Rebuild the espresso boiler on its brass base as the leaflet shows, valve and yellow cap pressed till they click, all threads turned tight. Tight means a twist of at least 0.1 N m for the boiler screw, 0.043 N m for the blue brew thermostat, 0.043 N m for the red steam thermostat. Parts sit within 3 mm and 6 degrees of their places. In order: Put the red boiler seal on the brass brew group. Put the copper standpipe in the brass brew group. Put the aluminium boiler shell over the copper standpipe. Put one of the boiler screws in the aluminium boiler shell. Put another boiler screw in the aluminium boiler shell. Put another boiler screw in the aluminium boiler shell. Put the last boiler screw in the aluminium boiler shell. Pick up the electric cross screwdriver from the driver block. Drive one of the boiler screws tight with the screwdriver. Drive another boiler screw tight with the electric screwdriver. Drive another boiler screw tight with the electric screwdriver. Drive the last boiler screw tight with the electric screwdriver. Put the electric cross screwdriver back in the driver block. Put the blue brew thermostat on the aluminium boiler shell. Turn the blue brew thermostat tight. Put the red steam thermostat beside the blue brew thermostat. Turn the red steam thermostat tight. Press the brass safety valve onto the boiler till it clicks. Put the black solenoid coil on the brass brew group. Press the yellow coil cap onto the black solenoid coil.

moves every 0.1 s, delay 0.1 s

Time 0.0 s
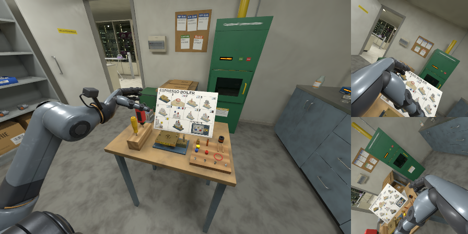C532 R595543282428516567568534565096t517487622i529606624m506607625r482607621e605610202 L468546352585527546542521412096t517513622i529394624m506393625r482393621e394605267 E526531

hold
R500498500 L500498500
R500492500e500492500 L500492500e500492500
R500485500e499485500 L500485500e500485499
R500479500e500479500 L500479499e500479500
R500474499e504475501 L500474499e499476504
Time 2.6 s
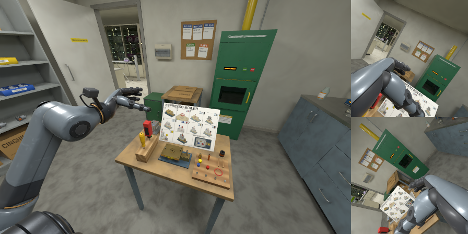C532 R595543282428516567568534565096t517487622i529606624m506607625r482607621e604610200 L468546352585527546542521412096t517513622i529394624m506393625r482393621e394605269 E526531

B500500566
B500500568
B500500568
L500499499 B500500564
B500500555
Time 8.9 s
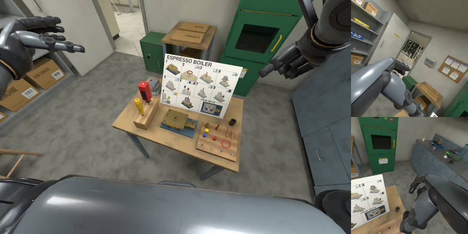C557 R569556322479594525593511536029t517515609i527578609m506543575r487540567e624538251 L426536338563527573570521432096t517513622i529394623m506393625r482393621e386595231 E505556

R497513498489506492500e490472514
R497514497489505492500e488468511
R498525495488506491500e487472513
R498540491487507491500e487481517
R499551489491505494500e491491513
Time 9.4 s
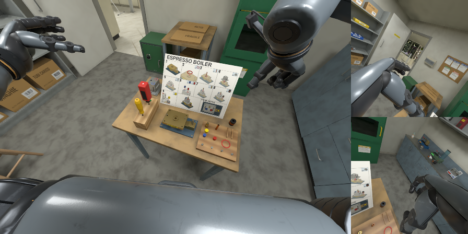C557 R568567320497600505597502523029t517515608i527578609m506543575r487540567e618524260 L426536338563527573570521432096t517513622i529394623m506393625r482393621e386595231 E505556

R498556487e498502507
R498558484
R498557484
R498557485
R497557486
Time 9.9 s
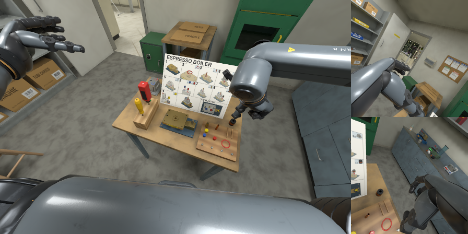C557 R567598313500600500598500520029t517515608i527578609m506543575r487540567e616527266 L426536338563527573570521432096t517513622i529394623m506393625r482393621e386595232 E505556

R497557486
R498556486e497522515
R498553486
R498548488
R499540491
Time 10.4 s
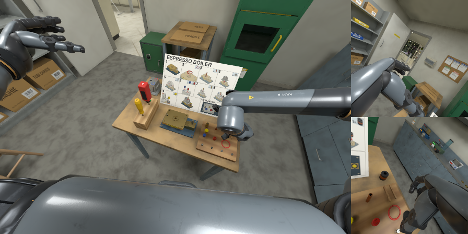C557 R566629305500600500598500520029t517515608i527578609m506543575r487540567e615540274 L426536338563527573570521432096t517513622i529394623m506393625r482393621e386595231 E505556

R499533493
R499525496
R500518498
R500510499
hold
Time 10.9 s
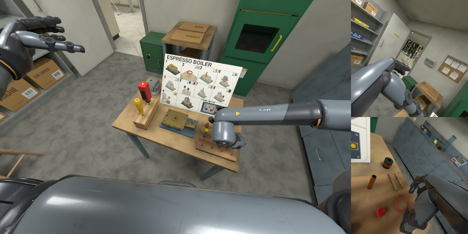C557 R565643303500600500598500520029t517515608i527578609m506543575r487540567e612550279 L426536338563527573570521432096t517513622i529394623m506393625r482393621e386595231 E505556

hold
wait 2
R501503503
R502505506500499501500
R502506505
R501506502
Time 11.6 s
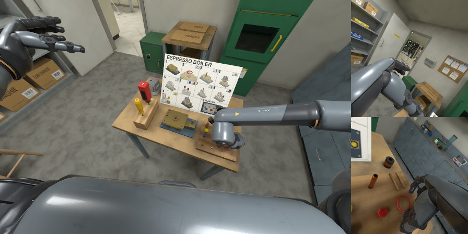C557 R566645304500600500598500521029t517515608i527578609m506543575r487540567e612551279 L426536338563527573570521432096t517513622i529394623m506393625r482393621e386595231 E505556

hold
hold
hold
R500501500
R501504500
R501505500
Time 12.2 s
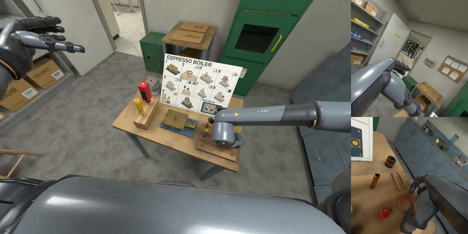C557 R566647305499600500598501521029t517515608i527578609m506543575r487540567e612552279 L426536338563527573570521432096t517513622i529394623m506393625r482393621e386595231 E505556

R500505500
R500506500
R500506500
R500505500
R500500500
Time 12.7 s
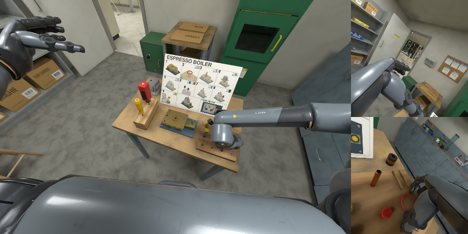C557 R566650305500600500598500521029t517515608i527578609m506543575r487540567e611553280 L426536338563527573570521432096t517513622i529394623m506393625r482393621e386595231 E505556

R500499500
hold
hold
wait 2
Rt500503500i500497500
R500500499t500505500i500495500
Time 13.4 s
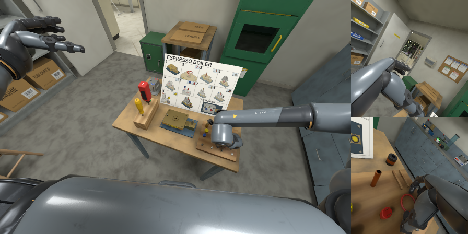C557 R566650305499600500598501521029t517515608i527578609m506543575r487540567e611553280 L426536338563527573570521432096t517513622i529394623m506393625r482393621e386595231 E505556

hold
R500500499t500504500i500495500
Rt500500499i500499499m500500499r500500499
R500501499t500502499i500498499m500500497r500500497
hold
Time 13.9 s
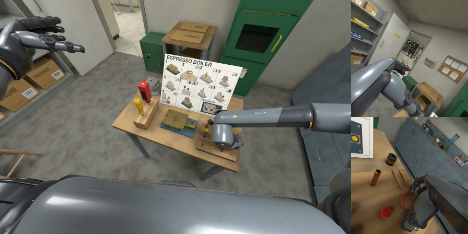C557 R566650304499600500598501521022t517519608i526573609m506544575r487540567e611553280 L426536338563527573570521432096t517513622i529394623m506393625r482393621e386595231 E505556

R499502500t500503500i500497500m500500497r500500497
Ri500497500m500500497r500500497
R500501500i500496500m500500497
Rt501503500m500500497r500501498
hold
